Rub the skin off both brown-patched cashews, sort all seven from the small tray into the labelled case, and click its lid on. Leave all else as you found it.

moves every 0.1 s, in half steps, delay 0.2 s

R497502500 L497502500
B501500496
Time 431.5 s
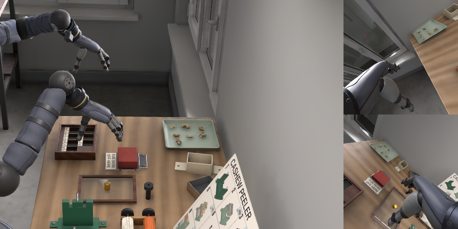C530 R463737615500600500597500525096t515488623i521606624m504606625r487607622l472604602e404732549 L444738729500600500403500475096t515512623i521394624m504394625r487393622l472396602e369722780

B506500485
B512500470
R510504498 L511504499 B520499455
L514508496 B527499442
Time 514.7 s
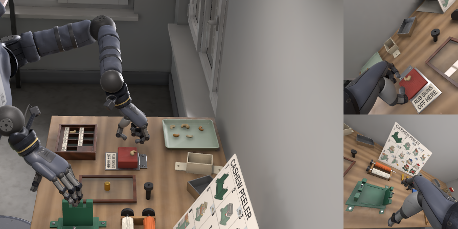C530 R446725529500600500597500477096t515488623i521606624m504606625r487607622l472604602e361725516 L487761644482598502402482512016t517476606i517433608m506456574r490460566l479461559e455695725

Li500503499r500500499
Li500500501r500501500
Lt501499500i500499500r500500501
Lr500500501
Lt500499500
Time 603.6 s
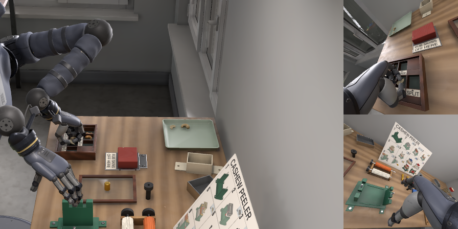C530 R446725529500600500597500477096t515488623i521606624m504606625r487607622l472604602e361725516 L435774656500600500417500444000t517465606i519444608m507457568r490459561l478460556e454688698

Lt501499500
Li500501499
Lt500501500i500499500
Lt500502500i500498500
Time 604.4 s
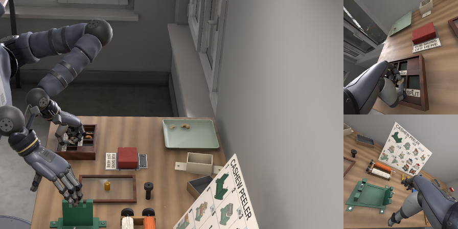C530 R446725529500600500597500477096t515488623i521606624m504606625r487607622l472604602e361725516 L435774656500600500417500444004t518468606i519441608m507457568r490459561l478460556e454688698

Lm500500504r500500502l501501502
Lm500500503r500500502l501500502
L498498499r500500502
L502480501t500501501r500500502
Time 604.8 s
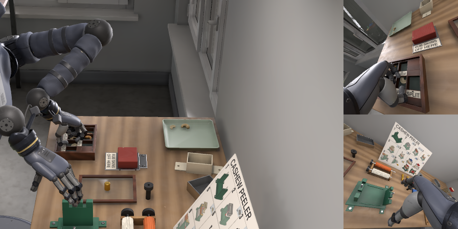C530 R446725529500600500597500477096t515488623i521606624m504606625r487607622l472604602e361725516 L435774656500600500417500444014t517474606i517432608m507457572r490459563l478461558e454688698

L510460506t500501501l500500501
L541452520503498497500r500501501
L575458533504496495500
L598476545504496495500
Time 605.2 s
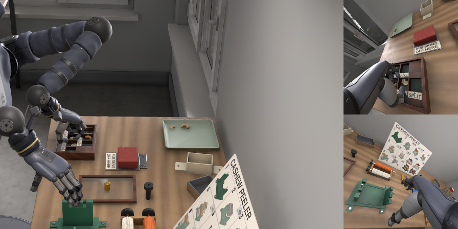C530 R446725529500600500597500477096t515488623i521606624m504606625r487607622l472604602e361725516 L436770656500600500417500444015t517475607i517432608m507457574r490459565l479461559e454685700

L610492550502496494500e491496587
L614498551504494493500e490502573
L613498550505494491500e492506562
L613500550507496492500e493510552
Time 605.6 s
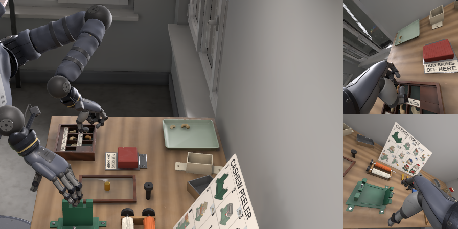C530 R446725529500600500597500477096t515488623i521606624m504606625r487607622l472604602e361725516 L459764667503600503420504441016t517475607i517432608m507457574r490460566l478461560e451682722

L614502551505496494500e492510543
L614502551504496493500t500499500e494512534
L614500551505496491500
L613500550505494491500e505534525
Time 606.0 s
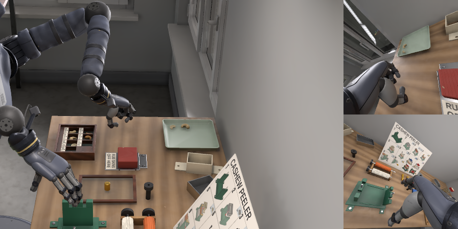C530 R446725529500600500597500477096t515488623i521606624m504606625r487607622l472604602e361725516 L480764676507600506422509439016t517475607i517432608m507457574r490460566l478461560e450684730

L613502550504494493500e507538519
L616502549505496494500
L614502548507496492500e511538502
L604508545504496493500
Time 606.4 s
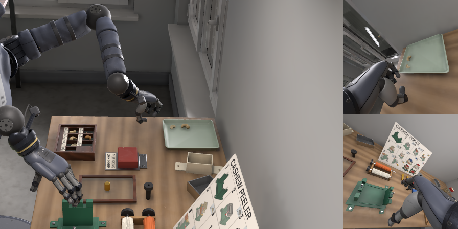C530 R446725529500600500597500477096t515488623i521606624m504606625r487607622l472604602e361725516 L504764688511599510425515436015t517474607i517432608m507457574r490460566l478461560e450690736

L594514541502496494500
L570516529
L544516517
L520510504
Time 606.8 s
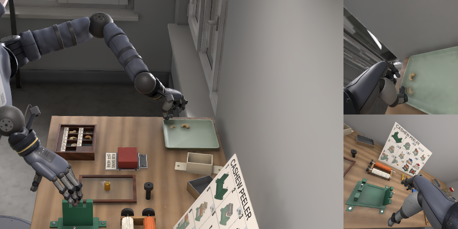C530 R446725529500600500597500477096t515488623i521606624m504606625r487607622l472604602e361725516 L527765698514598513427519434015t517474607i517432608m507457574r490460566l478461560e453697735

hold
hold
hold
L500502500
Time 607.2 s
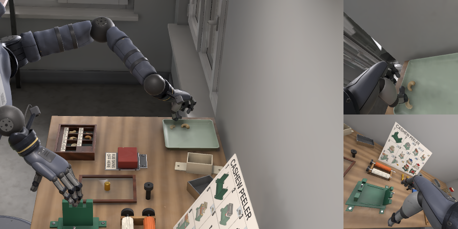C530 R446725529500600500597500477096t515488623i521606624m504606625r487607622l472604602e361725516 L532767700515598514428520434015t517474607i517432608m507457574r490460566l478461560e454699733

hold
hold
hold
hold
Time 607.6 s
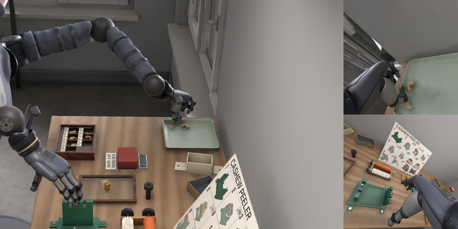C530 R446725529500600500597500477096t515488623i521606624m504606625r487607622l472604602e361725516 L532767700515598514428520434015t517474607i517432608m507457574r490460566l478461560e454700733

hold
hold
hold
hold
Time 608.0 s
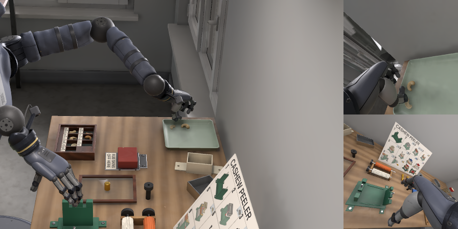C530 R446725529500600500597500477096t515488623i521606624m504606625r487607622l472604602e361725516 L532767700515598514428520434015t517474607i517432608m507457574r490460566l478461560e454700733

hold
hold
hold
hold
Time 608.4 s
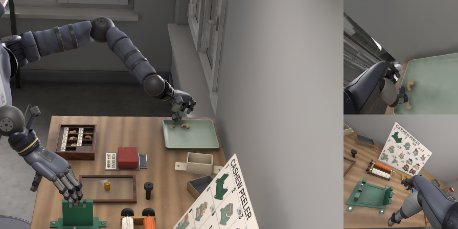C530 R446725529500600500597500477096t515488623i521606624m504606625r487607622l472604602e361725516 L532767700515598514428520434015t517474607i517432608m507457574r490460566l478461560e454700733

hold
hold
hold
hold
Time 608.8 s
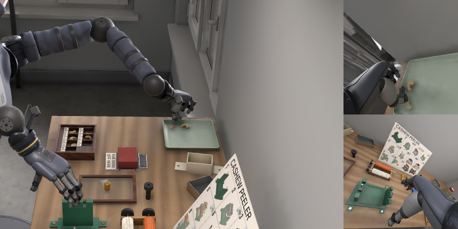C530 R446725529500600500597500477096t515488623i521606624m504606625r487607622l472604602e361725516 L532767700515598514428520434015t517474607i517432608m507457574r490460566l478461560e454700733

hold
hold
L504518495
L508536491
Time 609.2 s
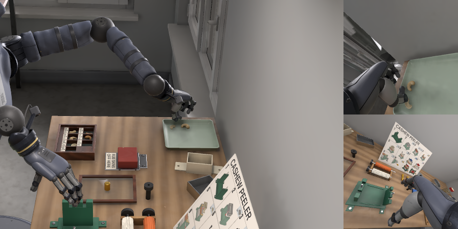C530 R446725529500600500597500477096t515488623i521606624m504606625r487607622l472604602e361725516 L532767700515598514428520434015t517474607i517432608m507457574r490460566l478461560e454700733

L507542492
L505534497
L501528498501502498500
L498522499
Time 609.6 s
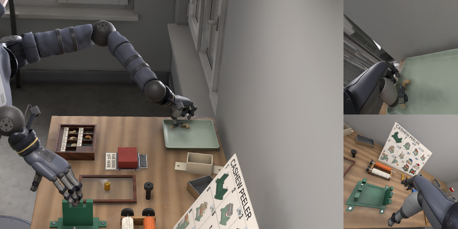C530 R446725529500600500597500477096t515488623i521606624m504606625r487607622l472604602e361725516 L534773699515598514428520434015t517474607i517432608m507457574r490460566l478461560e455703731

L500514500
Le501498496
Lt501501500
hold
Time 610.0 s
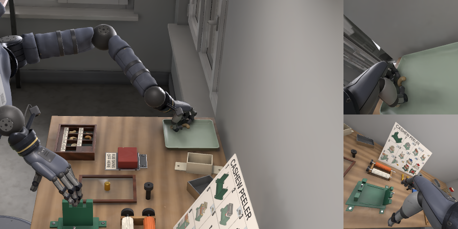C530 R446725529500600500597500477096t515488623i521606624m504606625r487607622l472604602e361725516 L534778699516598514427521435015t517474607i517432608m507457574r490460566l478461560e456706730

Lt501501500
hold
L500504500499500502500t501497500i500504500
L500504500496500505500t501496500i501505500
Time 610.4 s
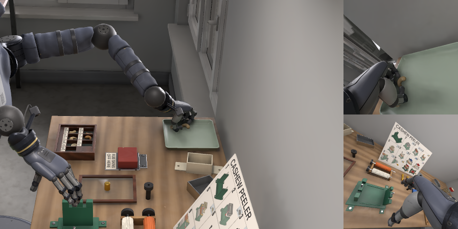C530 R446725529500600500597500477096t515488623i521606624m504606625r487607622l472604602e361725516 L534778699516598514427521435015t517474606i517432608m507457574r490460566l478461560e456705730

L502504501492500509500t501496500i501505500
L502504501488500514500i501505500
L500504503487500515500t500498500i500505500
L500504503487500515500t500498500i500505500
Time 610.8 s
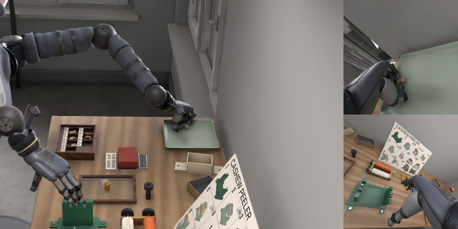C530 R446725529500600500597500477096t515488623i521606624m504606625r487607622l472604602e361725516 L534778699512599511426516434010t517471606i518436608m507457574r490460566l478461560e456705730

L502502501488500514500t500497500i500501500
L500502500t500501500i500501499
L500502500497500503500t501499499i501503498m500500499r500500499l500500499
Lt501496497i501506497m500500497r500500497l501500497
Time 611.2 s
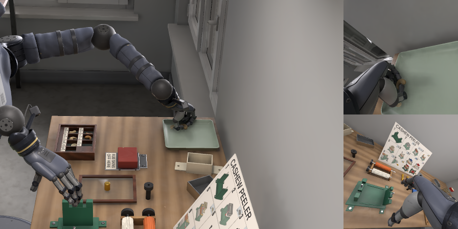C530 R446725529500600500597500477096t515488623i521606624m504606625r487607622l472604602e361725516 L534779698501600501425502433005t517469606i518440608m507457574r490460566l478461560e455706732

Lt500494497
Lt500494498i501506498m500500497r500500497l501499497
Li501506498m500500497r500500497
Lm500500497l500500498
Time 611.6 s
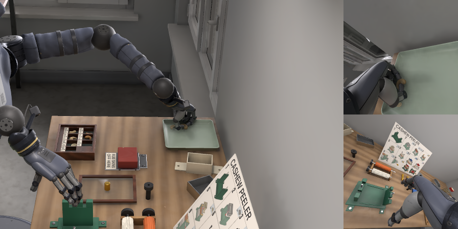C530 R446725529500600500597500477096t515488623i521606624m504606625r487607622l472604602e361725516 L534779698500600500425500433003t518467605i518442607m507457572r490460563l479461557e455706732

Li501506497m500500497r500500497l500500498
hold
Lm500500497r500499497l500499498
hold
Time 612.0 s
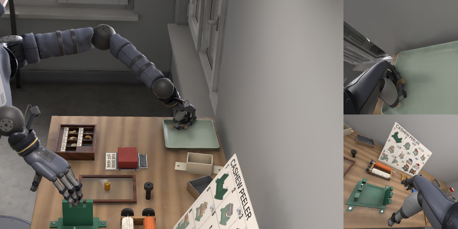C530 R446725529500600500597500477096t515488623i521606624m504606625r487607622l472604602e361725516 L533779698500600500425500433003t518467606i518442608m507456568r490460560l479460554e455706732

Lm500500497r500499498l500499498
Lt500498499i501505499m500499498r500499499
Lt499500499i500503499r500498499
Lt500499499m500499501r500499500l501500501
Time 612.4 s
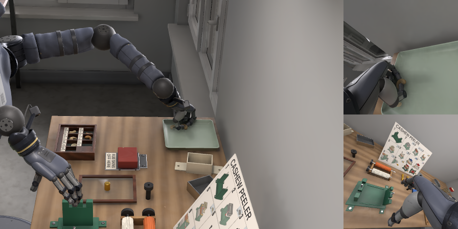C530 R446725529500600500597500477096t515488623i521606624m504606625r487607622l472604602e361725516 L533779698500600500425500433003t518467606i518442608m507456565r490459557l478459552e455706732

Li501504498
Lt500498499
Lt500497498i501505498
Lm500500499r499499499l500500499
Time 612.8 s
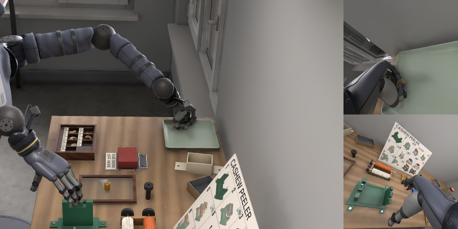C530 R446725529500600500597500477096t515488623i521606624m504606625r487607622l472604602e361725516 L533779698500600500425500433004t518467606i518442608m507455565r490458557l479459552e455706732

Lm500500498
Lt500496498i501506497
hold
Li501506498
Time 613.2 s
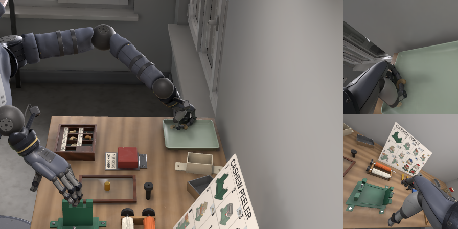C530 R446725529500600500597500477096t515488623i521606624m504606625r487607622l472604602e361725516 L533779698500600500425500433003t518467606i518442608m507455564r490457557l478459552e455706732

Lt499499499i500504499
Li500503499m500500501r500500501l500500501
Lm500500502
Lt500498498i501504498
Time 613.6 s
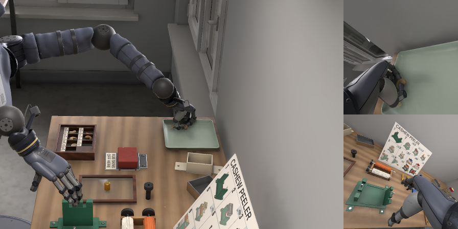C530 R446725529500600500597500477096t515488623i521606624m504606625r487607622l472604602e361725516 L533779698500600500425500433003t518467606i518442608m507455563r489457556l478459551e455706732

Lt500497498i501505498
Lm500500499r500500499l501500499
Li501506497m500500498
Lt500496498
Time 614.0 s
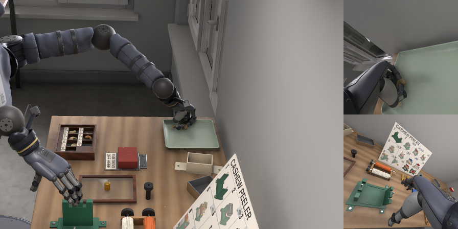C530 R446725529500600500597500477096t515488623i521606624m504606625r487607622l472604602e361725516 L533779698500600500425500433003t518467606i518442608m507455565r490457557l478459552e455706732

Li501507497r500499499
hold
hold
hold
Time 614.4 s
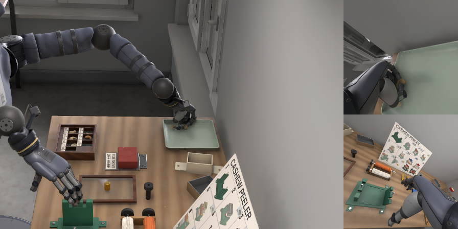C530 R446725529500600500597500477096t515488623i521606624m504606625r487607622l472604602e361725516 L533779698500600500425500433003t518467606i518442608m507455563r490457556l478459551e455706732

hold
hold
hold
hold
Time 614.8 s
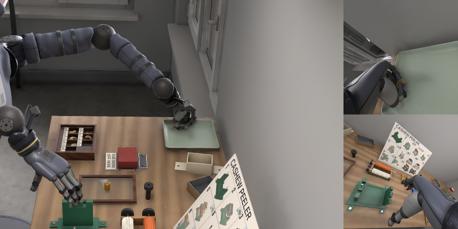C530 R446725529500600500597500477096t515488623i521606624m504606625r487607622l472604602e361725516 L533779698500600500425500433003t518467606i518442608m507455563r490457556l478459551e455706732

hold
hold
hold
hold
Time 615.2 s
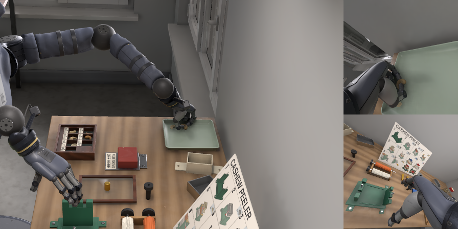C530 R446725529500600500597500477096t515488623i521606624m504606625r487607622l472604602e361725516 L533779698500600500425500433003t518467606i518442608m507455563r490457556l478459551e455706732

hold
hold
hold
hold
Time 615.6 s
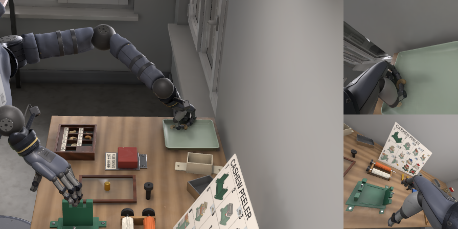C530 R446725529500600500597500477096t515488623i521606624m504606625r487607622l472604602e361725516 L533779698500600500425500433003t518467606i518442608m507455563r490457556l478459551e455706732

hold
hold
hold
hold
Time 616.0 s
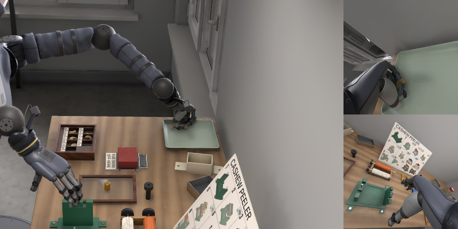C530 R446725529500600500597500477096t515488623i521606624m504606625r487607622l472604602e361725516 L533779698500600500425500433003t518467606i518442608m507455563r490457556l478459551e455706732

hold
hold
hold
hold
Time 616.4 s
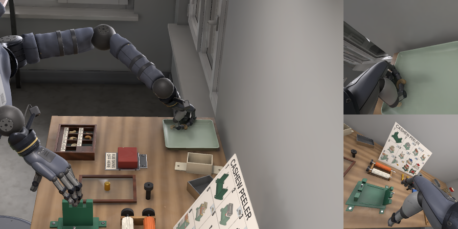C530 R446725529500600500597500477096t515488623i521606624m504606625r487607622l472604602e361725516 L533779698500600500425500433003t518467606i518442608m507455563r490457556l478459551e455706732

hold
hold
hold
hold
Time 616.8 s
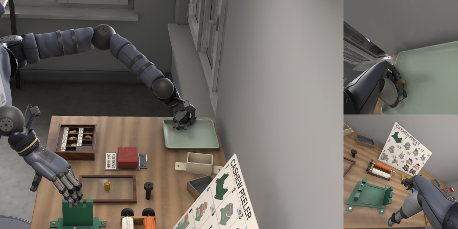C530 R446725529500600500597500477096t515488623i521606624m504606625r487607622l472604602e361725516 L533779698500600500425500433003t518467606i518442608m507455563r490457556l478459551e455706732

hold
hold
hold
hold
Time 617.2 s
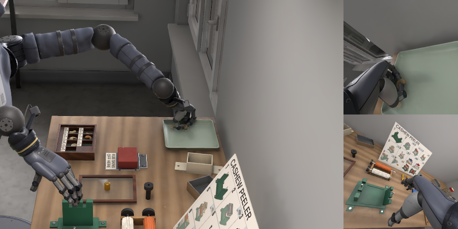C530 R446725529500600500597500477096t515488623i521606624m504606625r487607622l472604602e361725516 L533779698500600500425500433003t518467606i518442608m507455563r490457556l478459551e455706732

hold
hold
hold
hold
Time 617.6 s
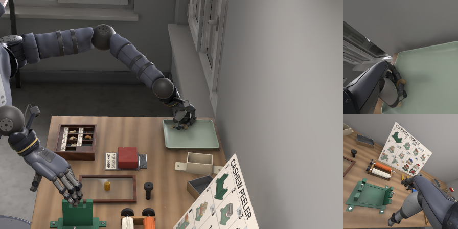C530 R446725529500600500597500477096t515488623i521606624m504606625r487607622l472604602e361725516 L533779698500600500425500433003t518467606i518442608m507455563r490457556l478459551e455706732

hold
hold
hold
hold
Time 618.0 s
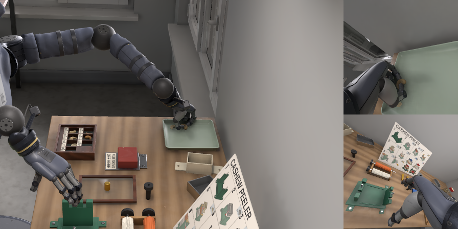C530 R446725529500600500597500477096t515488623i521606624m504606625r487607622l472604602e361725516 L533779698500600500425500433003t518467606i518442608m507455563r490457556l478459551e455706732

hold
hold
hold
hold
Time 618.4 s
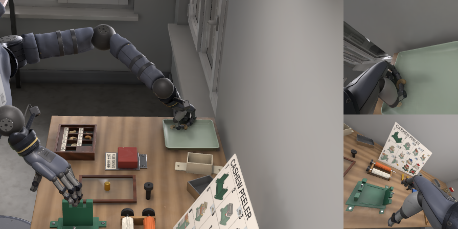C530 R446725529500600500597500477096t515488623i521606624m504606625r487607622l472604602e361725516 L533779698500600500425500433003t518467606i518442608m507455563r490457556l478459551e455706732

hold
hold
hold
hold
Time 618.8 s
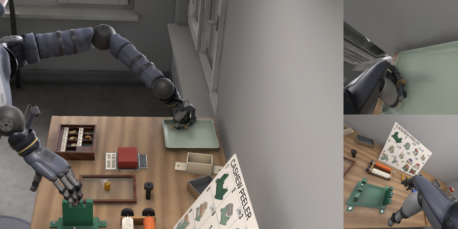C530 R446725529500600500597500477096t515488623i521606624m504606625r487607622l472604602e361725516 L533779698500600500425500433003t518467606i518442608m507455563r490457556l478459551e455706732

hold
hold
hold
hold
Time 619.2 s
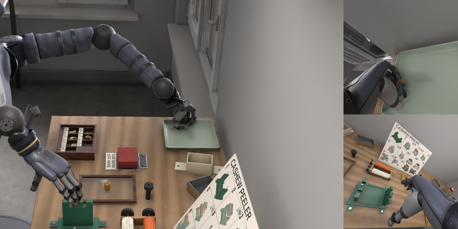C530 R446725529500600500597500477096t515488623i521606624m504606625r487607622l472604602e361725516 L533779698500600500425500433003t518467606i518442608m507455563r490457556l478459551e455706732

hold
hold
hold
hold
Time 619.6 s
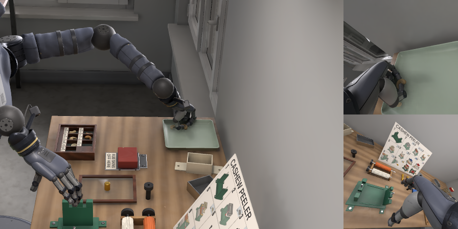C530 R446725529500600500597500477096t515488623i521606624m504606625r487607622l472604602e361725516 L533779698500600500425500433003t518467606i518442608m507455563r490457556l478459551e455706732

hold
hold
hold
hold
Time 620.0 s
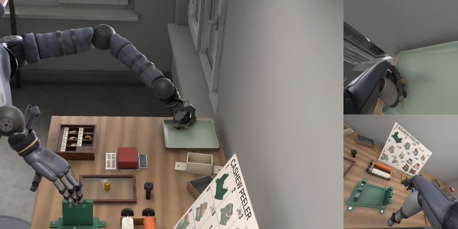C530 R446725529500600500597500477096t515488623i521606624m504606625r487607622l472604602e361725516 L533779698500600500425500433003t518467606i518442608m507455563r490457556l478459551e455706732

hold
hold
hold
Lt499495497i501506498
